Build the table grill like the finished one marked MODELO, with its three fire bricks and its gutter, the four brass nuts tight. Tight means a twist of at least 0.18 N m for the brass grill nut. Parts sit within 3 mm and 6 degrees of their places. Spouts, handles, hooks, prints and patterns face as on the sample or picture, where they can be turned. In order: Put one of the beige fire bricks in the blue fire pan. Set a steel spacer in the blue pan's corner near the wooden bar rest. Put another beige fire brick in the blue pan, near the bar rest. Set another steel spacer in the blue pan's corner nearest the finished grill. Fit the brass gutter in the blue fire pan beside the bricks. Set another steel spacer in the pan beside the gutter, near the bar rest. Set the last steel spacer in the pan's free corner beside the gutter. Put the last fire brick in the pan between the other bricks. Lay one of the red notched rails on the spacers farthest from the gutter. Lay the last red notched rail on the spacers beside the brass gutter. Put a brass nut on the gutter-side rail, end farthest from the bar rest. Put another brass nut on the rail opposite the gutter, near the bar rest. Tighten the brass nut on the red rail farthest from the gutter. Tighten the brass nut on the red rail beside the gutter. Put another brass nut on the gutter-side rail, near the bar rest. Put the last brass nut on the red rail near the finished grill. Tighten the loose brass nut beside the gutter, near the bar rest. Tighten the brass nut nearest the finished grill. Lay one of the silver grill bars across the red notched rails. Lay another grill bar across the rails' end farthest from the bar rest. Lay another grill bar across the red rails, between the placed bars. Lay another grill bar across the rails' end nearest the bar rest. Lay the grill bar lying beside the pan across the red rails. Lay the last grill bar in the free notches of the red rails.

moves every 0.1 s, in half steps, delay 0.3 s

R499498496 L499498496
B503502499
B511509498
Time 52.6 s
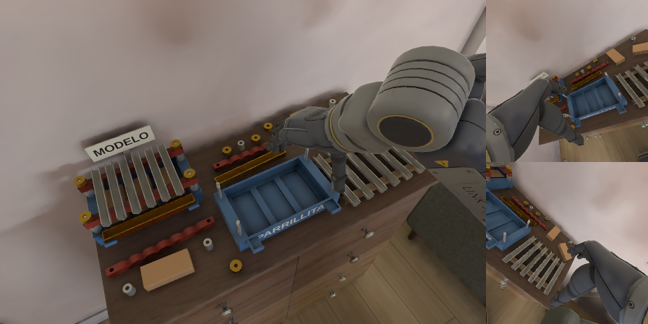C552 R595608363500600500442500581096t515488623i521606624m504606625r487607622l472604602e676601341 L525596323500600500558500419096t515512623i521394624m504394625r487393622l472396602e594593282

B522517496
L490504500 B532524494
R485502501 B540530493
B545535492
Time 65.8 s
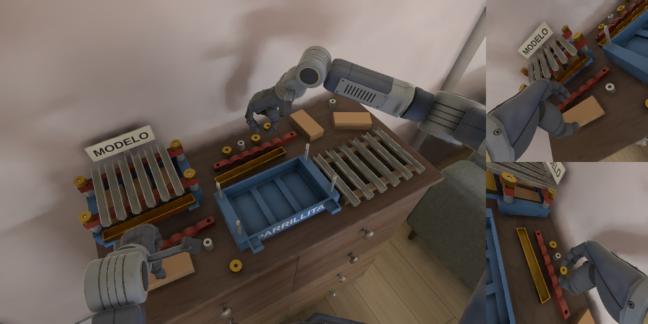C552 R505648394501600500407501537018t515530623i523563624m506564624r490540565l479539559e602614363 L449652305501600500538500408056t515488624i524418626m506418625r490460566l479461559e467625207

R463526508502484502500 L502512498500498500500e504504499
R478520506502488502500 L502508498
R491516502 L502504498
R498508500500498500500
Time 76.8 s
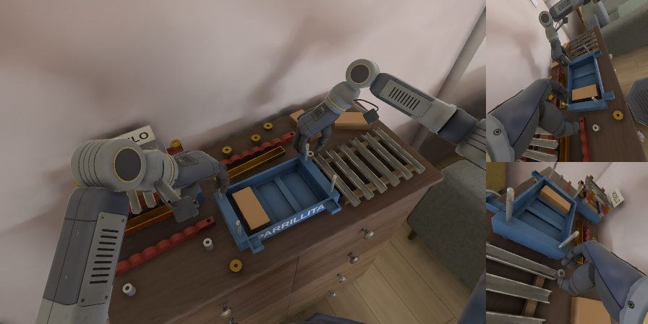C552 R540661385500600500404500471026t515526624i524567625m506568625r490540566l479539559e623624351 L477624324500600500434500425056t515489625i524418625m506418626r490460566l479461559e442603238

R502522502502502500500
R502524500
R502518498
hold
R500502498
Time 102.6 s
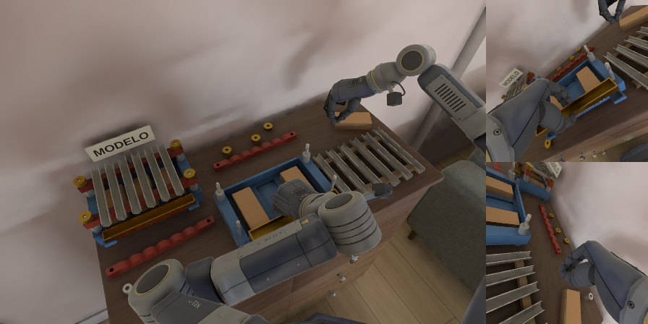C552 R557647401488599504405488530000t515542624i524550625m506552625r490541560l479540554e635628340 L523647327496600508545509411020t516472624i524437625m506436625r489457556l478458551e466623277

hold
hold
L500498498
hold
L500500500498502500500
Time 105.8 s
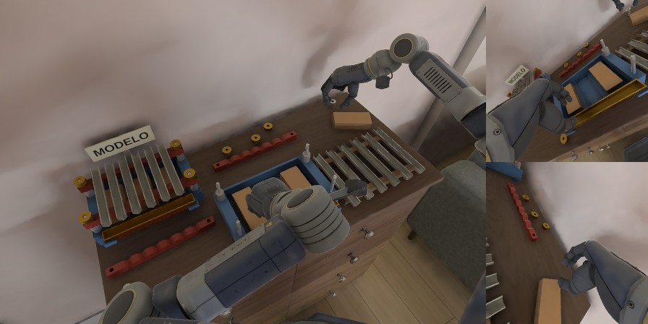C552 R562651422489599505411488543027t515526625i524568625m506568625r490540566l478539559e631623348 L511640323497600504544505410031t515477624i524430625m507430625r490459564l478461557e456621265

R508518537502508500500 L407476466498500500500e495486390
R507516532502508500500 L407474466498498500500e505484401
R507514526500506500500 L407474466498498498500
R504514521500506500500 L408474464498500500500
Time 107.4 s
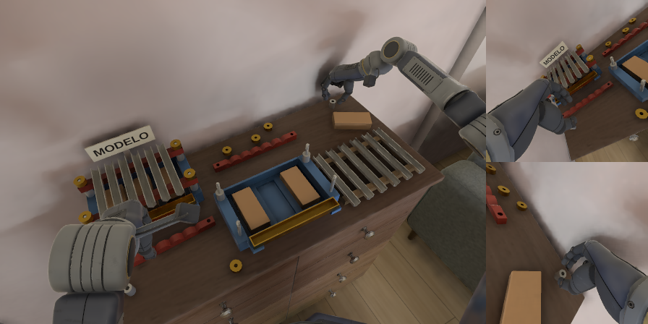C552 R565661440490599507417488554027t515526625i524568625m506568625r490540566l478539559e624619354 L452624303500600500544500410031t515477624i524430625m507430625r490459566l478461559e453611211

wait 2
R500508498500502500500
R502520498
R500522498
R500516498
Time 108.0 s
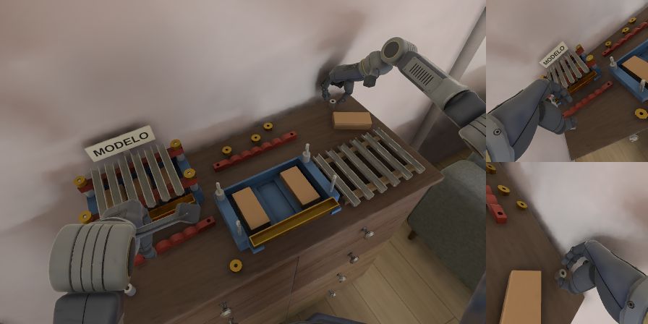C552 R565662440490599507417488554027t515526625i524568625m506568625r490540566l478539559e624619354 L452624303500600500544500410031t515477624i524430625m507430625r490459566l478461559e453611211

R500508498
R501502496
hold
hold
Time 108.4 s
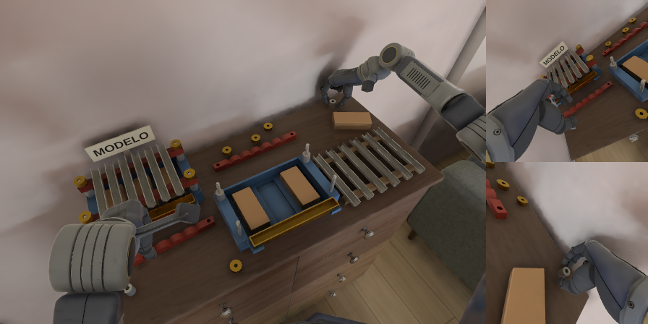C552 R565666440490599507417488555027t515526625i524568625m506568625r490540566l478539559e623621354 L452624303500600500544500410031t515477624i524430625m507430625r490459566l478461559e453611211

R500500500t500505500i500496500m500496500
R500502500t500506500i500495500
Rm500496500
Rt500505500i500495500m500495500
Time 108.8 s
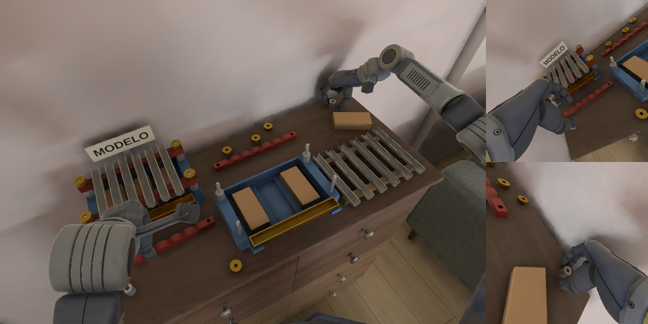C552 R565666440490599507417488555027t515526625i524568625m506568625r490540566l478539559e623621353 L452624303500600500544500410031t515477624i524430625m507430625r490459566l478461559e453611211

Rt500505500i500495500
Rt500505500i500495500m500498500
Rt500500499i500495500m500501500
Rt500503499i499499500m500498499
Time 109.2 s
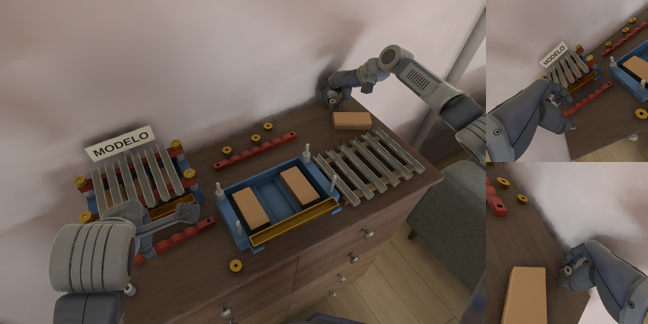C552 R565667440490599507417488555016t515532625i524563625m506563625r490540566l478539559e623621354 L452624303500600500544500410031t515477624i524430625m507430625r490459566l478461559e453611211

Rt501509497i499497499m500495498r500500499
R501494496t501516496i499496498m500492497r500500497l501500497
R499470484500498500500t501514496m500493498
R497446469500494500500t501512496i499495498r500500497l501501497e526494495
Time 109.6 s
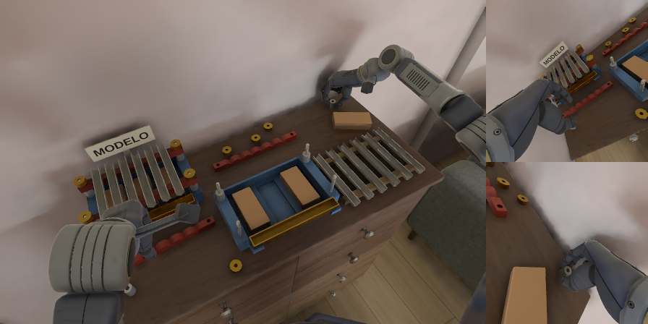C552 R565667440490599507417488555014t515532625i524558626m506563626r490540566l478539559e623621354 L452624303500600500544500410031t515477624i524430625m507430625r490459566l478461559e453611211

R490444441500490500500m499493497r500500497l501501497e534504483
R486456415500486500500t501513496i498494498m499492497e532518468
R482466402500484500500t501515495m499491496r500500497l500500498e527524461 L501498496
R482470402498484500500t501516495i499493498r500501497l500500498
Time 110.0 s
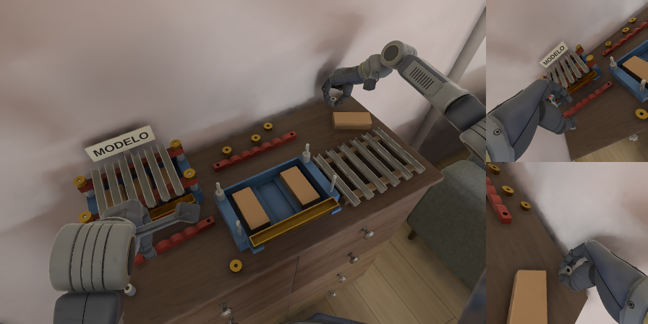C552 R564661437490599507416488553011t515535624i524559625m507563626r490540563l479539556e626621353 L452624303500600500544500410031t515477624i524430625m507430625r490459566l478461559e453611211

R482472402498484500500l500500498
R482472402498484500500r500501497l500501498
R482470402500484500500r500501498
R482470402500484502500e512514472
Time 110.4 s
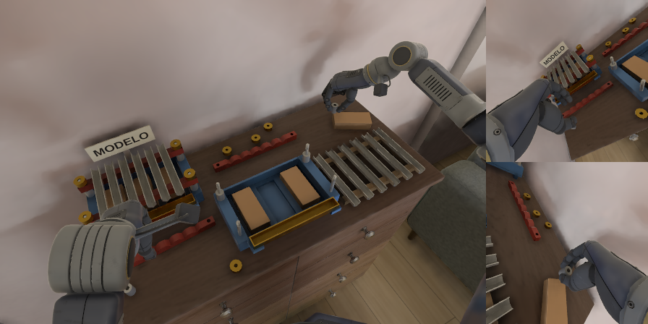C552 R561653418489599506411488544011t515535624i523558625m506562625r490540559l479540554e632626344 L452624302500600500544500410031t515477624i524430625m507430625r490459566l478461559e453611211

R482470402498484502500
R482472402498484500500t500515495i498495498m500490496r500501499l500501499
R482472402498484500500
R484470404498484500500
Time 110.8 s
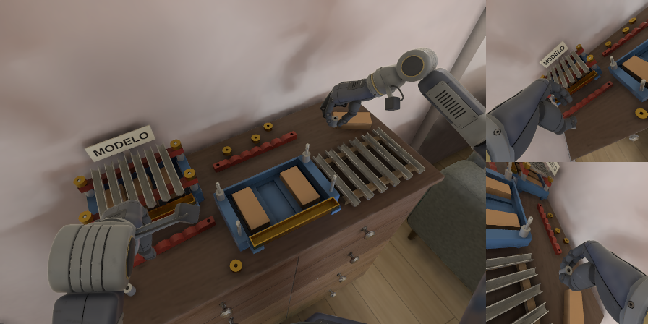C552 R556646396488599505406487533009t516535624i524557625m505562625r490542557l478541552e635630336 L452624302500600500544500410031t515477624i524430625m507430625r490459566l478461559e453611211

R484470404498484500500
R484472404500484500500e500504492
R484474404500484500500e499502496
R485476411498484500500e494504501
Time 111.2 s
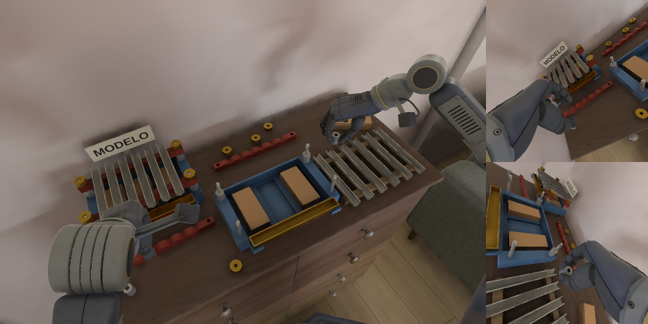C552 R552640375488599503403488521009t515535624i523557625m505562625r490542556l478542551e635633331 L452624302500600500544500410031t515477624i524430625m507430625r490459566l478461559e453611211

R489486430498488502500e492506498
R492498453498492502500
R497502477
hold
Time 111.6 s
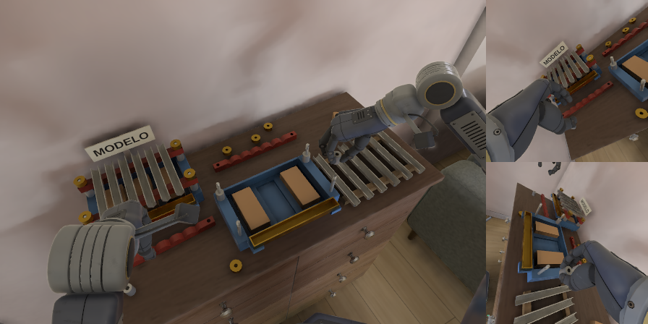C552 R548634354488599502401488509009t515535624i523557625m505562625r490542556l478542551e635635330 L452624302500600500544500410031t515477624i524430625m507430625r490459566l478461559e453611211

R502500500500500500500
R502500500
hold
Rt499515495
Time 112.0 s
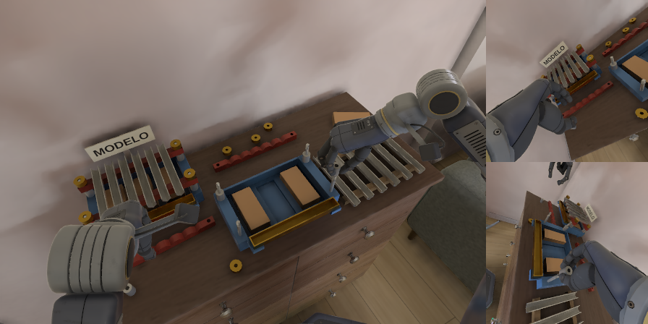C552 R546634348488599500401488506009t515535624i523557625m505562625r490542556l478542551e634636328 L452624302500600500544500410031t515477624i524430625m507430625r490459566l478461559e453611211

hold
hold
hold
R502500498
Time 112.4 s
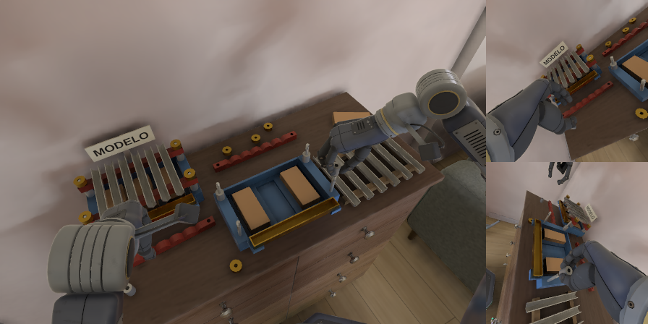C552 R546635348488599500401488506009t515535624i523557625m505562625r490542556l478542551e634636328 L452624302500600500544500410031t515477624i524430625m507430625r490459566l478461559e453611211

hold
hold
hold
R503504495504500499500
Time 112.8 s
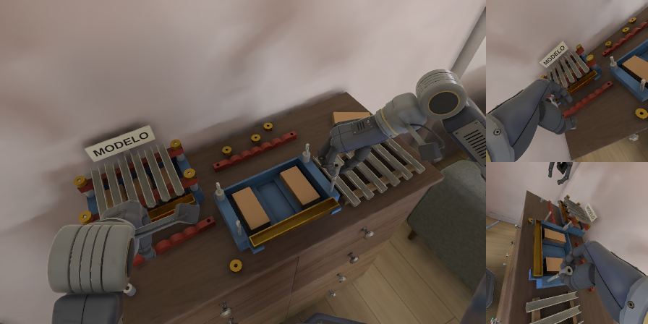C552 R546635348488599500401488506009t514535624i523557625m505562626r490542556l478542551e634636328 L452624302500600500544500410031t515477624i524430625m507430625r490459566l478461559e453611211

R504510493507500497500
R504510493505500497500
R503508497
R502506498
R502506500
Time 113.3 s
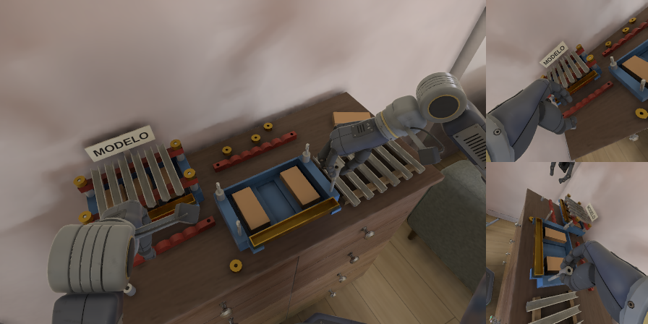C552 R547636347489599503401489506009t514535624i523557625m505562626r490542556l478542551e634637327 L452624302500600500544500410031t515477624i524430625m507430625r490459566l478461559e453611211

R502506498
R502504498
hold
hold
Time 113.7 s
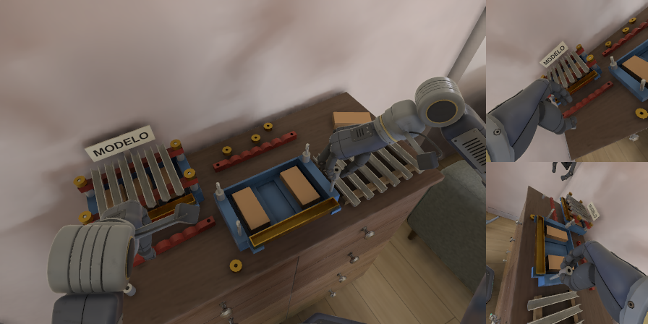C552 R547638347490599504401490506009t514535624i523557625m505562626r490542556l478542551e634638325 L452624302500600500544500410031t515477624i524430625m507430625r490459566l478461559e453611211

R502510498502500500500
R502522498
R502528498502500500500
R502530498504500499500
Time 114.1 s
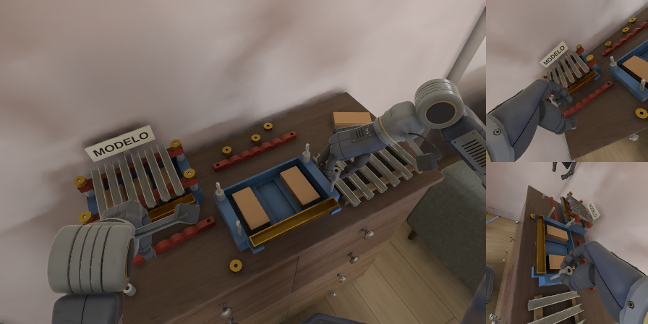C552 R547638347490599504401489506009t514535624i523557625m505562626r490542556l478542551e634638324 L452624302500600500544500410031t515477624i524430625m507430625r490459566l478461559e453611211

R502542500t499514495i500498499m500489495
R502546500
R502534500
R502516500
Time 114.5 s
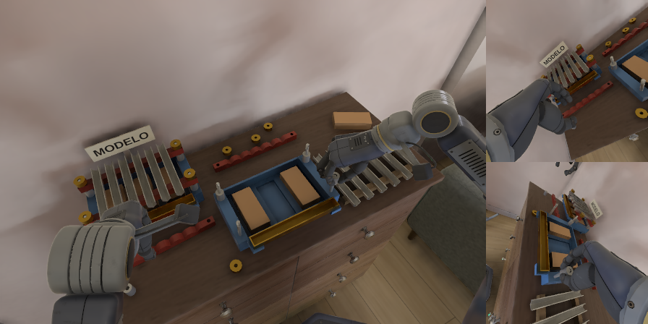C552 R547644347490599506401490505009t514535624i523556624m505563626r490542556l478542551e634641317 L452624302500600500544500410031t515477624i524430625m507430625r490459566l478461559e453611211

R502506500
hold
hold
hold
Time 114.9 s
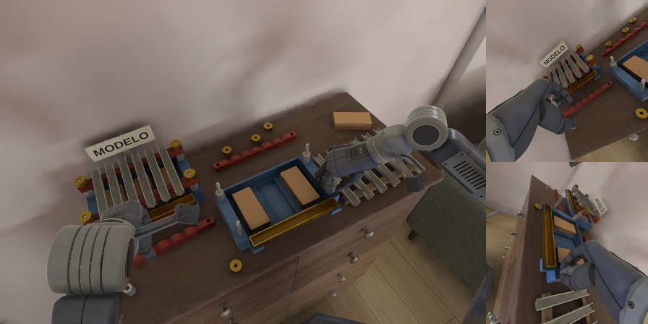C552 R547652347490599506401490505009t514536624i524556624m506563626r490542556l478542551e634642310 L452624302500600500544500410031t515477624i524430625m507430625r490459566l478461559e453611211

R502502500t500507498i500499500m500494498 L498504498t500498500i500501500m500501500
R502504500t500501500i500500501m500499500 L495512497t500493499i499503500m500504499r500500499l501499499
R502504500t500499500i500502500m500502500 L491516496t500498500i500501500m500501500r500501500l501500500
R500502500t499497500i500503500m500503500 L489518496t500493499i499504499m499504499r500500499l501500499
Rt499496499i500504499m500504499 L487520493t500500501i500501500m500501500r500500501l500500501
